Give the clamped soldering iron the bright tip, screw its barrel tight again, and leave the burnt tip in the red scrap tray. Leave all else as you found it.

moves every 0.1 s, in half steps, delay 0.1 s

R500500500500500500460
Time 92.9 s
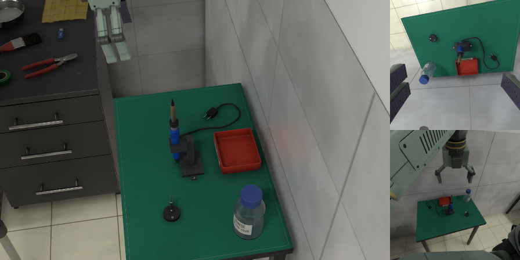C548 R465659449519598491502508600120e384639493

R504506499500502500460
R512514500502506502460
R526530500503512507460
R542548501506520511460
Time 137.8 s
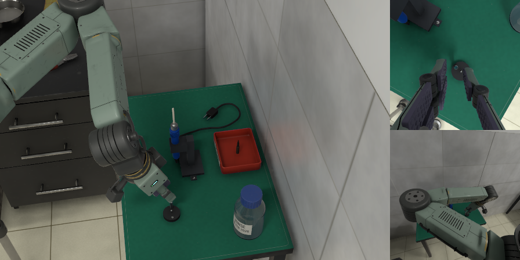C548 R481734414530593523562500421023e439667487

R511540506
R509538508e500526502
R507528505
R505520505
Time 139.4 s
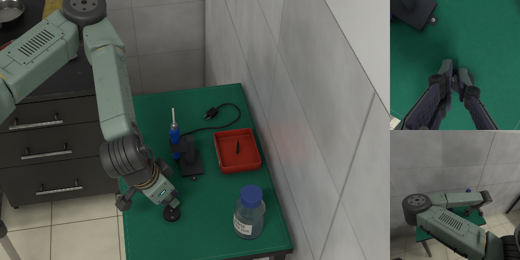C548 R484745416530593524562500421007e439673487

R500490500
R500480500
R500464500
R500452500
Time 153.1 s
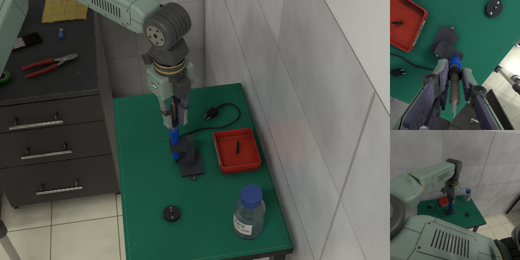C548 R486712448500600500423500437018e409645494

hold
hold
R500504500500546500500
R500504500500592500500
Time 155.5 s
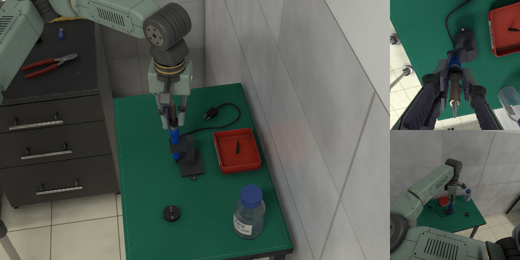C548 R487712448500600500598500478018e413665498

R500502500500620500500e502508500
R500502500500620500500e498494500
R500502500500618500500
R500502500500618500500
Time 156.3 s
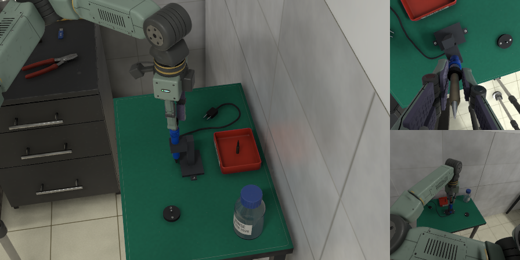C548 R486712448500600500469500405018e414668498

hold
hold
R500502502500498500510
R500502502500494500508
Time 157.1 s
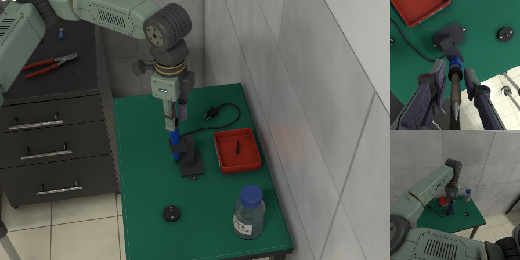C548 R486712448500600500470500405027e413668498

R500500500500386500500
R500498500500384500500
R500500500500382500500
R500500500500382500500
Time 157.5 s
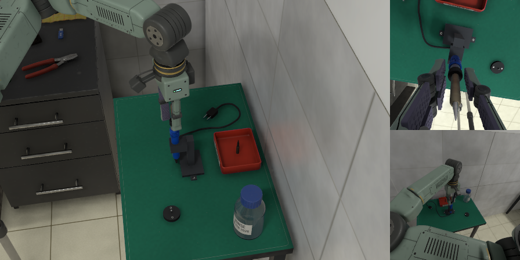C548 R486712448500600500543500410027e412662498

R500500500500382500500
R500500500500384500500
R500500500500382500500
R500500500500382500500
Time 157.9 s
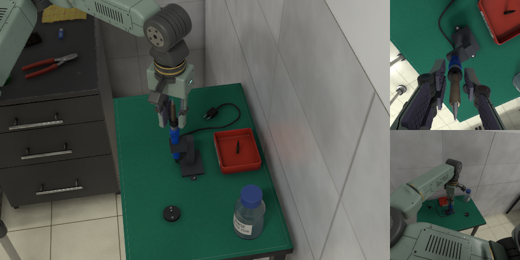C548 R486712448500600500595500470027e411656497

R500500500500382500500
R500500500500382500500
R500498500500384498500e495482495
R500500500500382498500e498496500
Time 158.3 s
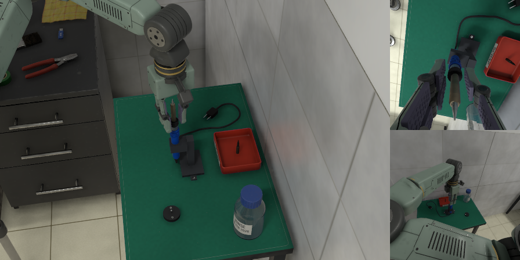C548 R486712448500600500587500550027e410649495

R500500500498386500500
R500500500500384500500e500504502
R500500500500382500500
R500500498500384500500e502504500
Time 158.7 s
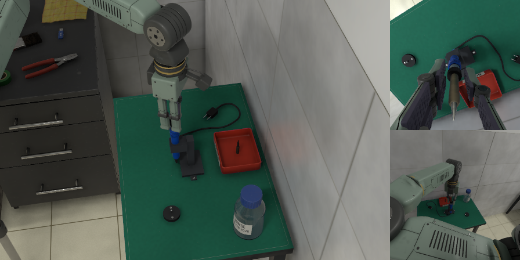C548 R486712448500600500522500598027e409648495

R500500500500384500500e502504500
R500500500500384500500e500500500
R500500500500384500500e502506502
R500500500500386500500
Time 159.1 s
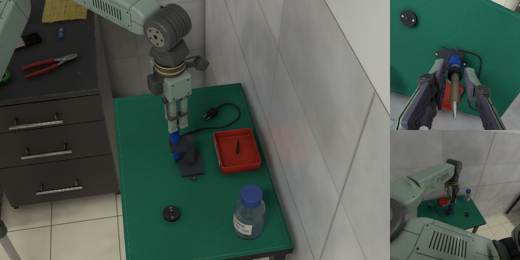C548 R487712448500600500451500587027e409648495

R500500500500384500500e500500500
R500500500500392500482e500504502
R500500500500430500500
R500500500500474500500
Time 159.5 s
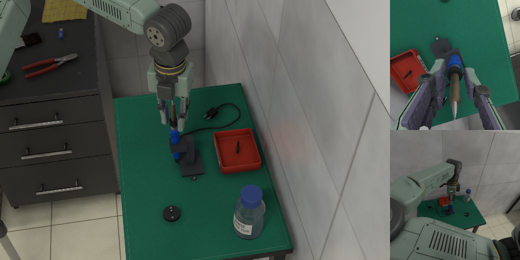C548 R486712448500600500401500516026e409648495

R500500500500516500500
R502500500500542500500
R502500498500574500500
R500500498500600500500
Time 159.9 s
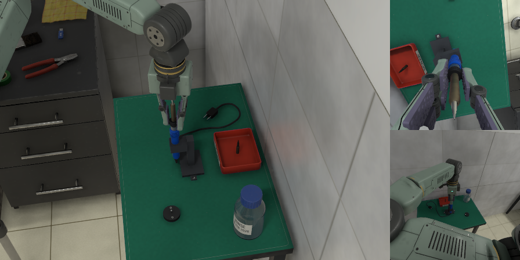C548 R486712448500600500401500517019e410649495

R500500500500616500500e509544510
R500500500500618500500
R500500500500618500500
R500500498500620500500
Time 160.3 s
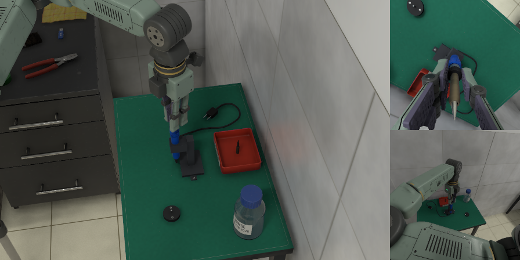C548 R487712448500600500439500580018e411657497

R500500500500618500500
R500500500500618500500
R500500500500618500500
R500500500500620500500
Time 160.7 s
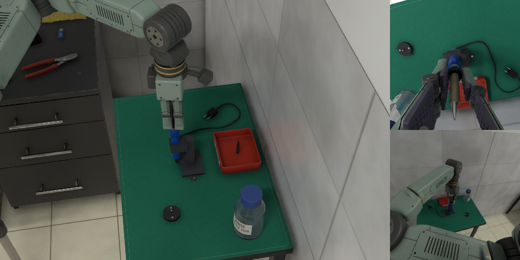C548 R487712448500600500518500598018e412663498

R500500500500618500500e498494500
R500500500500618500500
R500500500500616500500
R500500502500620500500e500502500
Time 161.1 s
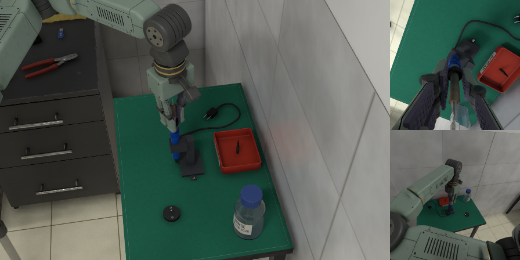C548 R487712448500600500585500553018e412664498

R500500502500618500500e496488499
R500500502502618500500
R500500502502616500500
R500500502500618500500e498496500
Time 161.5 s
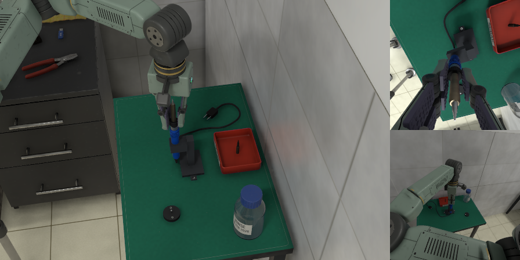C548 R487712448500600500596500472018e413664498

R500500502500618500500e496488499
R502500502502620500500
R502500502500616500500
R502500502500620500500
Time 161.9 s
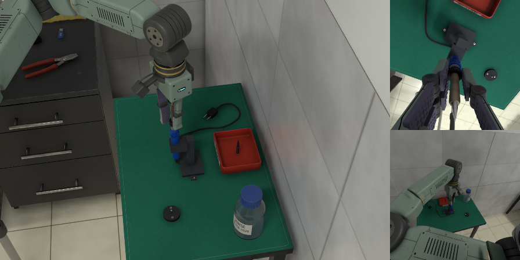C548 R486712448500600500544500410018e413665498

R502500502500618498500
R502500502500610498510
R502500500500572498508
R502500500500530500500
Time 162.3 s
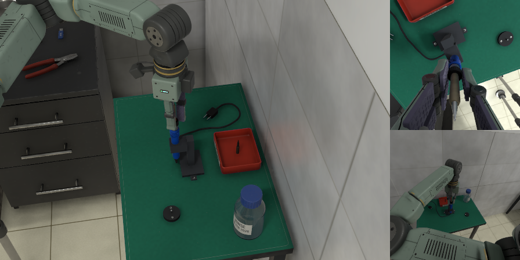C548 R486712448500600500465500406019e414670498

R500500500
hold
hold
R500500500500454500500
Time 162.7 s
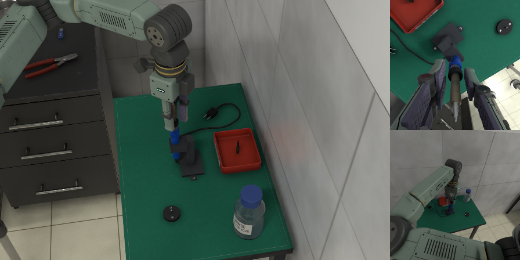C548 R487713448500600500453500412027e414671498

R500500500500410500500e490460498
R500500500500388500500e485436495
R500500500500386500500
R500500500500386500500
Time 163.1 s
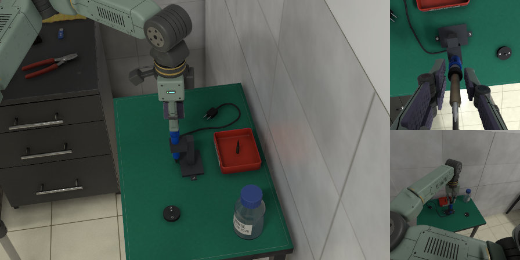C548 R486713448500600500511500401027e413663498

R500500500500384500500
R500498500500384500500
R500500500500386500500
R500500500500384498500e494482497
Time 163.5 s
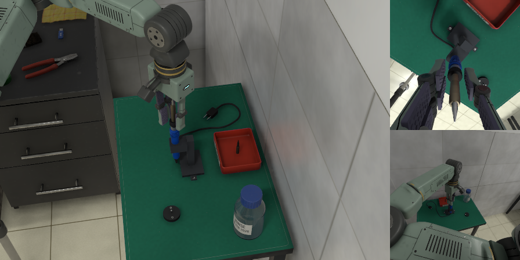C548 R487712448500600500580500440027e411657497

R500500502500384498500
R500500500500386500500
R500500500500386500500
R500500498500386500500
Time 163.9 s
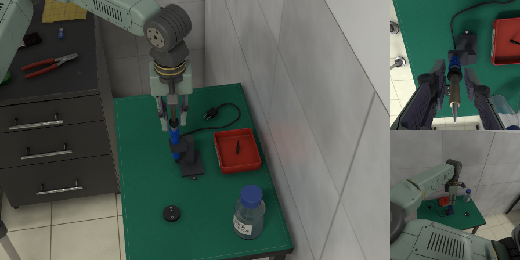C548 R487713448500600500599500517027e410652496

R500500500500386500500e495478493
R500498500498386500500e498502502
R500500500500386500500e499510504
R500500500500384500500e500502502
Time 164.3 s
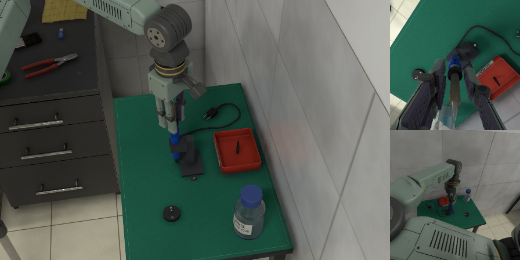C548 R487712448500600500556500583027e409647495

R500500500500386500500e500506502
R500498500500384500500
R500500500500384500500e500502500
R500500500500388500500e500504502
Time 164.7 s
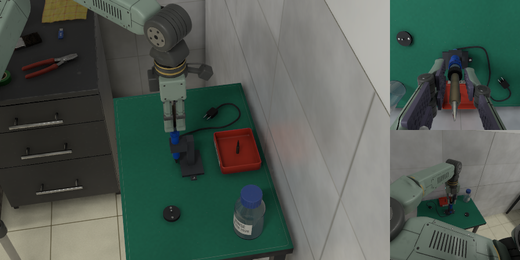C548 R487712448500600500478500598027e409648495

R500502500500384500500e500504502
R500500500500382500500e502506502
R500500500500382500500
R500500500500384500500e500500500
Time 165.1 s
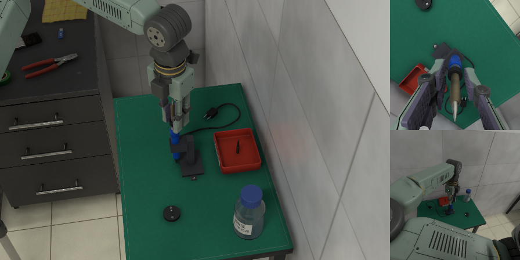C548 R487712448500600500414500551027e409648495

R500500500500392500482e502504500
R500500500500432500500
R500500500500476500500
R500500500500516500500
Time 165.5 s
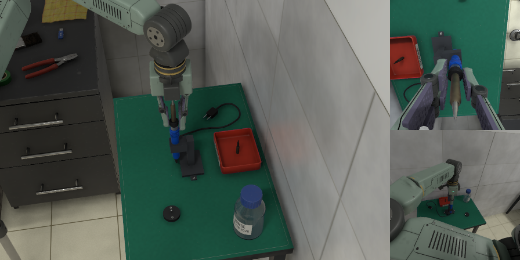C548 R486713448500600500400500493019e409648495

R502500500500542500500
R502500500500572500500
R502500500500596500500e507536509
R500500500500608500500
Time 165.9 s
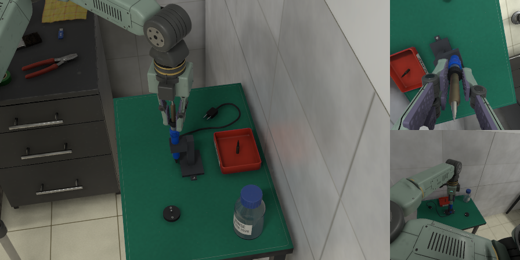C548 R486713448500600500404500529019e410650496

R500500500500610500500
R500500500500610500500
R500500500500610500500
R500500500500612500500
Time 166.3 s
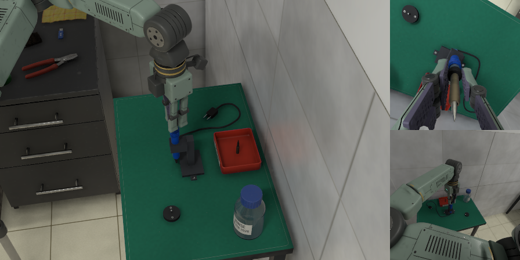C548 R487713448500600500452500588018e411658497

R500500500500612500500
R500500500500612500500
R500500500500610500500e508532503
R500500500500612500500e504522503
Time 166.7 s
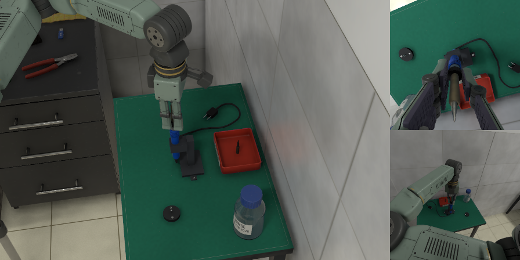C548 R487713448500600500528500596018e412663498

R500500500500612500500e498494500
R500500500500610500500
R500500500500612500500
R500500500500610500500e502508500
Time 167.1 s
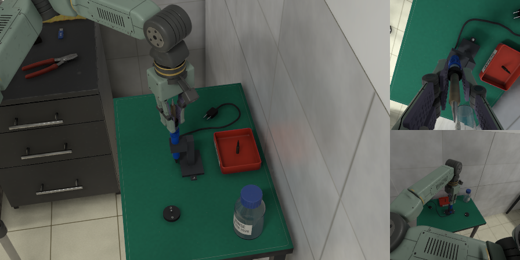C548 R487713448500600500588500547018e413665498

R500500500500610500500e496486499
R500500502500612500500
R500500502500610500500
R500500502500610500500e502510500
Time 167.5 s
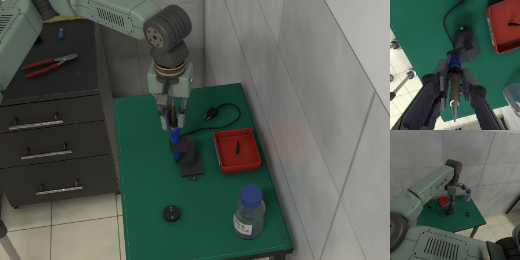C548 R487713448500600500596500472018e413665498

R500500502500612500500e496488499
R500500502500612500500
R500500502500612500500
R502500502500610500500
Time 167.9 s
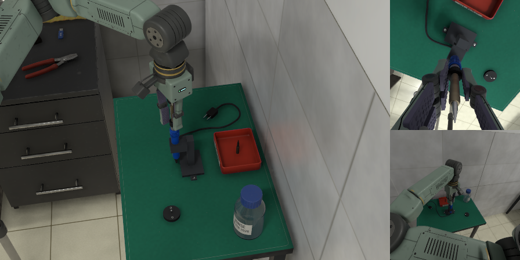C548 R486713448500600500547500412018e413665498

R502500502500608500500
R502500502500612500500
R502500502500604500510
R502500500500566500508
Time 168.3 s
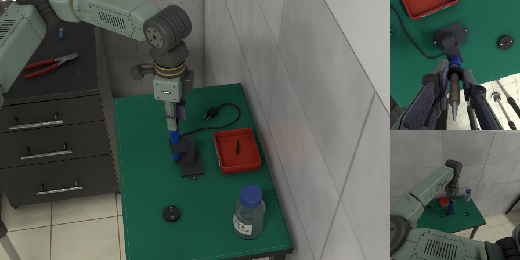C548 R486713448500600500471500404019e414670498

R500500500500526500500
hold
hold
hold
R500500500500456500500
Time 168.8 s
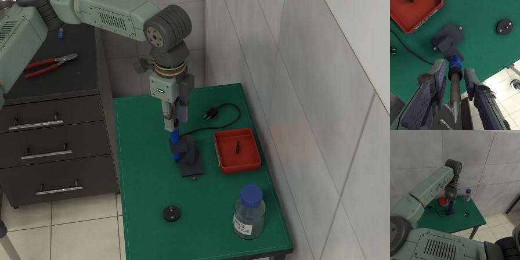C548 R486713448500600500453500412027e414671498

R500500500500414500500e490458498
R500500500500390500500e482434497
R500500500500388500500
R500500500500388500500
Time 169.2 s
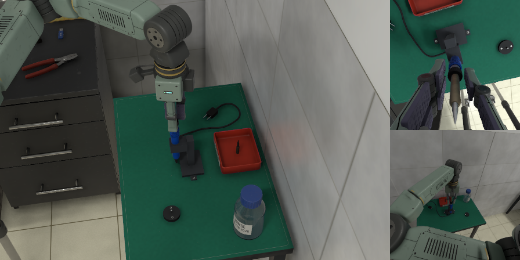C548 R486713448500600500498500400027e413664498

R500500500500388500500
R500498500500388500500
R500500500500390500500
R500500500500388498500e494482497
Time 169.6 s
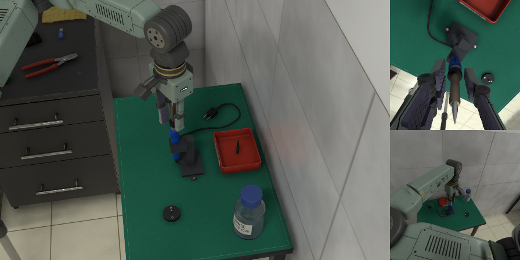C548 R486713448500600500570500428027e411657497

R500500500500388498500
R500500500500390500500
R500500500498390500500
R500500500500390500500
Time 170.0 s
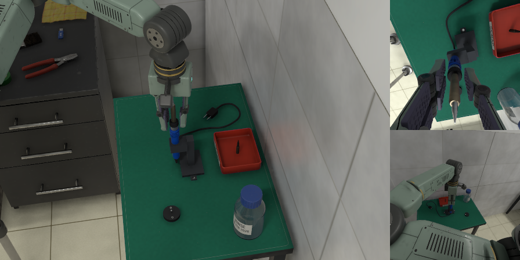C548 R486713448500600500600500499027e410653496

R500500500500390500500e495472491
R500500500500390500500e497480493
R500500500500388500500e499510504
R500498500500390500500e499508504
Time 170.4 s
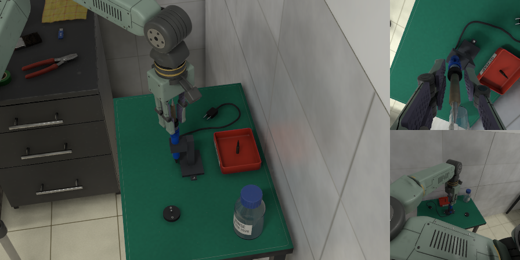C548 R486713448500600500571500570027e409647494

R500500500500388500500e500500500
R500500500500388500500e500504502
R500500500500388500500
R500500500500388500500e500502500
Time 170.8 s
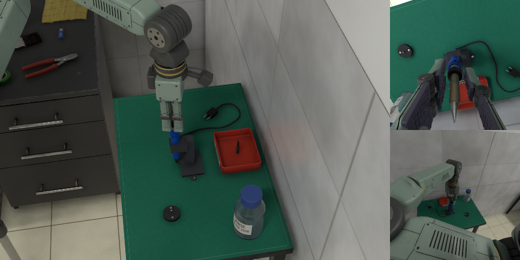C548 R486713448500600500501500600027e410648495

R500498500500388500500e500502500
R500500500500388500500
R500500500500390500500e502502500
R500500500500390500500e500504502
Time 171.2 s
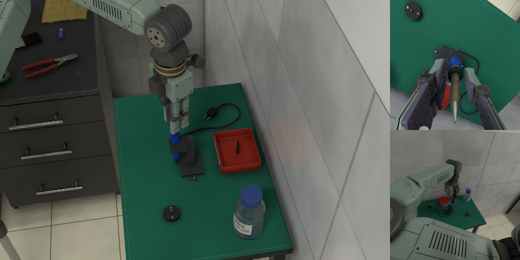C548 R487713448500600500430500571027e409647495

R500502500500388500500e500500500
R500500500502388500500e502502500
R500500500500390500500
R500500500500390500500
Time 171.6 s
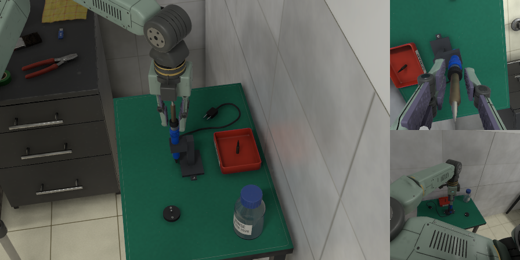C548 R486713448500600500400500500027e409648495

R500500500500396500473e496468489
R500500500500434500500
R500500500500478500500
R500500500500516500500
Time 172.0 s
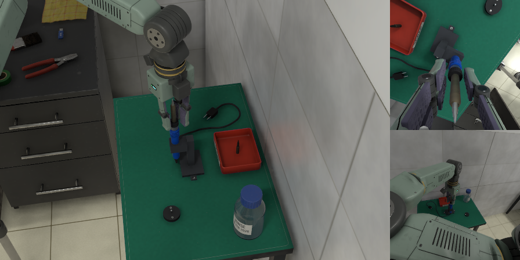C548 R487713448500600500421500439023e409643493

R502498500500542500500
R502498500500574500500
R502498500500596500500
R502498500500612500500
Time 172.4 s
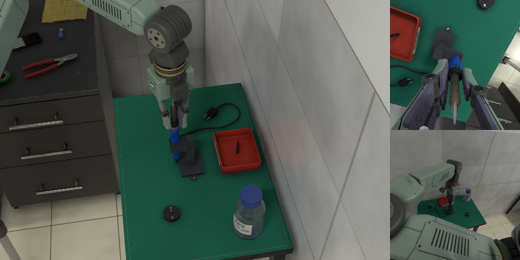C548 R486713448500600500408500460019e409646494

R502498500500612500500e504544515
R502498500500614500500
R502498500500612500500
R502498500500614500500
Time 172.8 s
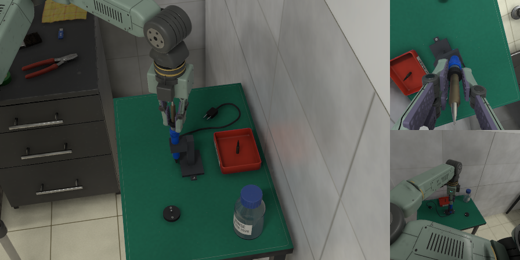C548 R486713448500600500407500536018e410654496

R502498500500614500500
R502498500500614500500
R502498500500614500500
R500498500500612500500
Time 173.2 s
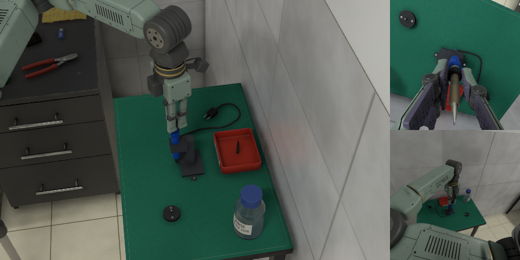C548 R486713448500600500461500592018e411660498

R500498500500614500500
R500498500500612500500
R500498500500612500500e502506500
R500498500500612500500e500492498
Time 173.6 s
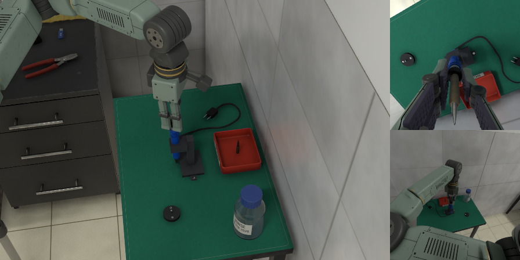C548 R486713448500600500538500593018e412665498

R500498500500614500500
R500498500500612500500
R500498500500614500500e500500500
R500498500500614500500e498484498
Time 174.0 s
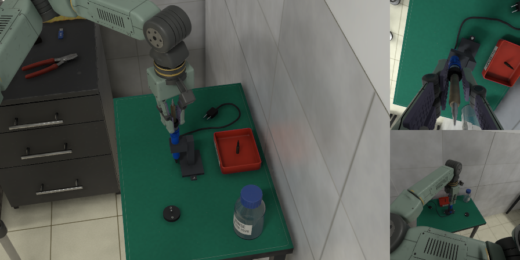C548 R487713448500600500592500539018e413666498

R500498500500612500500
R500498500500614500500
R500498500500612500500e504502499
R500498500500610500500e498484498
